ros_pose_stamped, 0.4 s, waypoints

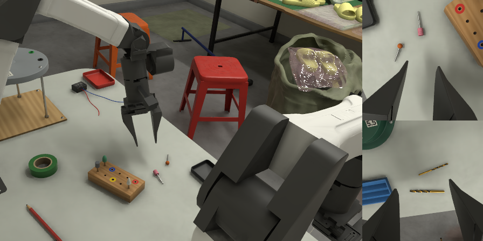R 398 -296 114, -6 1 -100, -1 100 1, 75. L 396 121 66, 0 -33 -94, -87 46 -16, 42. Camera -17 -415 598, 57 59 -57, 76 -64 11
right_pose: {position: {x: 0.3977, y: -0.2964, z: 0.1139}, orientation: {x: 0.005, y: -0.999, z: -0.003, w: 0.032}}
right_gripper: {position: 0.0750}
left_pose: {position: {x: 0.3956, y: 0.1206, z: 0.0659}, orientation: {x: 0.499, y: -0.850, z: 0.144, w: 0.085}}
left_gripper: {position: 0.0420}

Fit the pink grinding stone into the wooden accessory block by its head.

left_pose: {position: {x: 0.3943, y: 0.0637, z: 0.0445}, orientation: {x: 0.652, y: -0.718, z: 0.169, w: 0.176}}
left_gripper: {position: 0.0320}
